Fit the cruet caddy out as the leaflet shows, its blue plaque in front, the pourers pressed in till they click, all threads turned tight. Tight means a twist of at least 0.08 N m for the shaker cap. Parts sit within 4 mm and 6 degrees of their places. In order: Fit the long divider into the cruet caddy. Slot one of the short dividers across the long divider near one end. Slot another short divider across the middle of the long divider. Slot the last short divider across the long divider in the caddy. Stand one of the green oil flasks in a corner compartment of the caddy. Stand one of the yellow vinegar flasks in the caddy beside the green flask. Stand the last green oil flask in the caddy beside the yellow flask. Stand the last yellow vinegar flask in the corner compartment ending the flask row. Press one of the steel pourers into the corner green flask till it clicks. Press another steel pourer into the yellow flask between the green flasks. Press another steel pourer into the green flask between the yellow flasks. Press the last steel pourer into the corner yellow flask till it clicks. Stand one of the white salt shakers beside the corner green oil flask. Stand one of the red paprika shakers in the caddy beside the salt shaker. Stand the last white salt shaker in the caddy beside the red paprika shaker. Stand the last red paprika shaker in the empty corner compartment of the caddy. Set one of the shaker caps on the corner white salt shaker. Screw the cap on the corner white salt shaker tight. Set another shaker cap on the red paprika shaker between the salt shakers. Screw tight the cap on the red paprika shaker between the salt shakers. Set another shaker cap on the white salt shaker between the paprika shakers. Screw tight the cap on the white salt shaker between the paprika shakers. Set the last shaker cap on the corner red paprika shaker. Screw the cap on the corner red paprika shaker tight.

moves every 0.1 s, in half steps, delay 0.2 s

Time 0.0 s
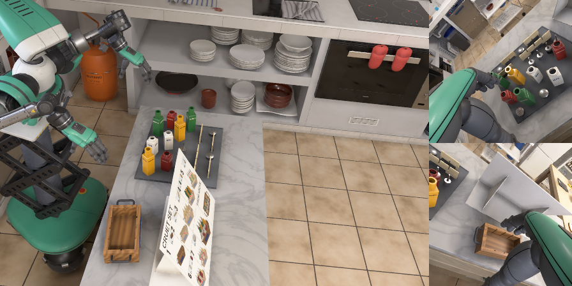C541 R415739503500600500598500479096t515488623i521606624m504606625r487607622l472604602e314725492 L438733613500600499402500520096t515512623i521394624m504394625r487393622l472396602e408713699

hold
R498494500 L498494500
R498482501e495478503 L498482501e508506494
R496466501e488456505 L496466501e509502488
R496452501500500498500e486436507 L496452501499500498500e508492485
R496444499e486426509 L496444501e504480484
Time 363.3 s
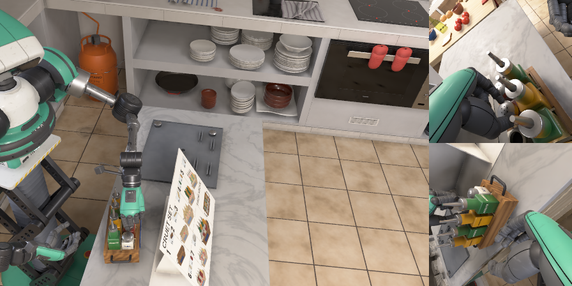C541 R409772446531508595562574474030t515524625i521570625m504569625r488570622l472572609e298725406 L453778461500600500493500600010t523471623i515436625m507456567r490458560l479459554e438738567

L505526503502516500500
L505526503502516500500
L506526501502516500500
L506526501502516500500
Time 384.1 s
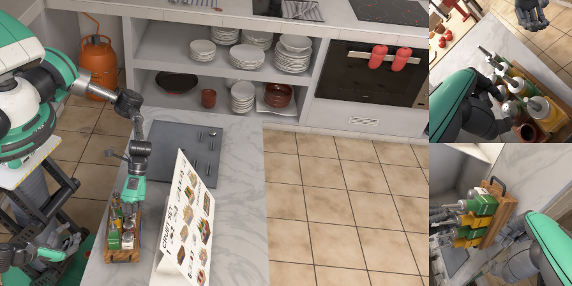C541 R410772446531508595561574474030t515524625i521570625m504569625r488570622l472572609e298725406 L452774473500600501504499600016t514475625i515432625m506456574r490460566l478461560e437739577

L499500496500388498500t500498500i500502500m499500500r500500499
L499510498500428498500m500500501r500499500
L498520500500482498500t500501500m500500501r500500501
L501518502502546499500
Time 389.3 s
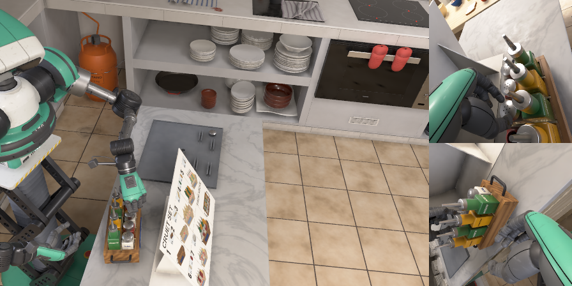C541 R410772446531508595561574474030t515524625i521570625m504569625r488570622l472572609e298725406 L452774473499600501449499586011t515472624i516434625m506456574r490460566l478461559e435743577

L500518502502540499500t499500500i500499500m500500501r499500500l501500500
L500510502502590500500t500497500i500502500m500500499r499500500
L501512502502614500500t501496499i501503499m500500498r500500498l500500498
L501510502500618502500
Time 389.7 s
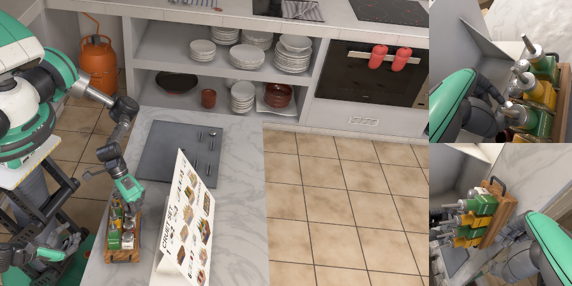C541 R410772446531508595562574474030t515524625i521570625m504569625r488570622l472572609e298725406 L451776472500600500430500572007t515469623i515437624m506456572r490460564l479461558e433745574

L501512502500618502500i500504499m500500497r500500497
L502510500500616502500m500500497r500500497l500500498
L502510500500582502500m500500497l500499498
L502510499498540501500m500500497r500499498
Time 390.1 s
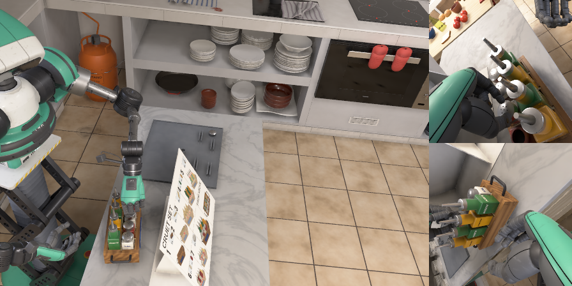C541 R410772446531508595561574474030t515524625i521570625m504569625r488570622l472572609e298725406 L451776473501600501501499600008t516469623i516436624m506456570r490460562l479461556e437739577

Ll500499499
L500510500r500499499
hold
L502506499
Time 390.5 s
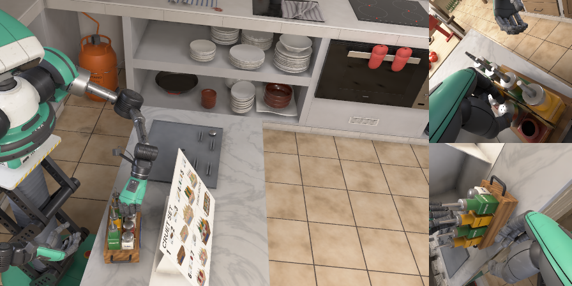C541 R410772446531508595562574474030t515524625i521570625m504569625r488570622l472572609e298725406 L452776473501600500537500593008t517469623i515437624m506456567r490459560l478460554e438737573

L502494499501500502500t499499500i500501500m500500502r500500502l501500501
L502488499501484502500t499502501i500497501m500502504l500500502
L500488500500442500500t499505501i500496501m500500507r500503504l501502504
L500494502500406498500r500502504
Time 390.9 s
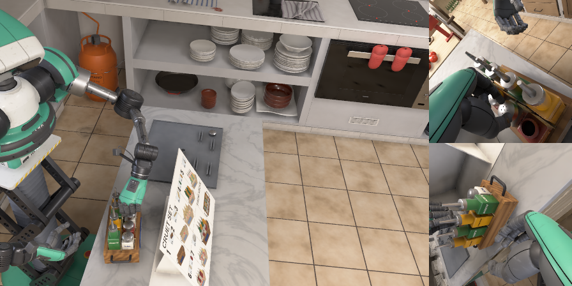C541 R410772446531508595561574474030t515524625i521570625m504569625r488570622l472572609e298725406 L452776473500600500537500593007t516469623i515437624m506456567r490459560l478459554e438737573

L498498501499388498500l501501503
L498498500498384500500t500499500m500500502r500499503l500500502
L499498498498382500500t500494499i500504499m499500500r500499501l500500501
L500500498500390498500t500499500i500502500m500500501r500499501
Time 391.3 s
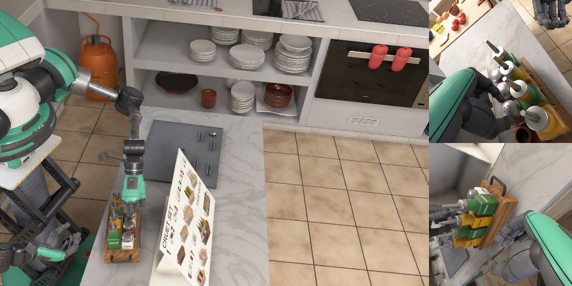C541 R410772446531508595561574474030t515524625i521570625m504569625r488570622l472572609e298725406 L452774473500600501484499599013t515473624i515433625m506456573r490461564l479461558e437738578

L500510498500428498500t500497499i500503499m500499500
L498520500500480498500t500494499i500506499m500500498r500499498l500499498
L500518500502546499500t500501500i500499500m500500501r499500500l500499500
L500510502502594500500t500503501i499498501m500500501r500500501l500500501
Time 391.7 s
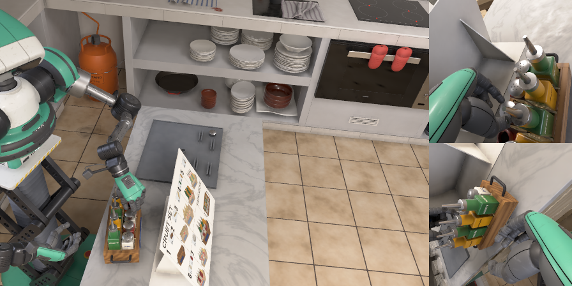C541 R410772445531508595561574474030t515524625i521570625m504569625r488570622l472572609e298725406 L452775472499600500425500566009t515470624i516435625m506457574r490460566l479461559e435744573

L501512502502616500500i499497501
L501510502500618502500t500503501e519462517
L501508502500616502500e519466490
L503506503500610502500t499504501i500497501
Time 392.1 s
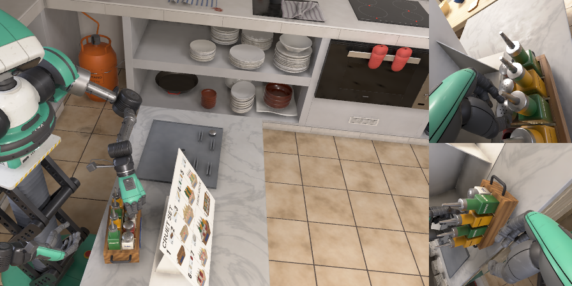C541 R410772446531508595562574474030t515524625i521570625m504569625r488570622l472572609e298725406 L451776472500600501465499593010t516471624i515435625m506456574r490460566l479461560e436740578

L502498500498578501500i500497500
L502486499t498503500
L502484500500474502500t498502500
L500490500500424500500t499500500i500501500e492512535
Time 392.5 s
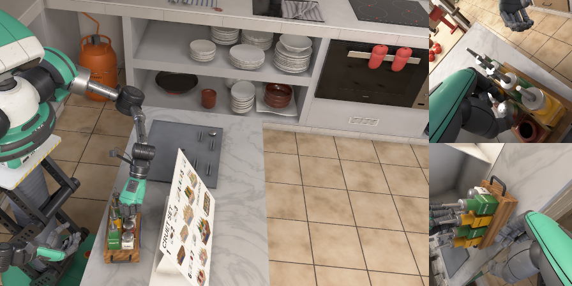C541 R410772446531508595561574474030t515524625i521570625m504569625r488570622l472572609e298725406 L452776473501600501533499595015t516474625i515432626m506456574r490460566l479461560e439735574

L496498501500392500500t500498500i500501500e474546531
L498498500500382500500t501496499e470556507
L500496498500378498500t500495499i500503499
L501496496500378498500t500498500i500501500
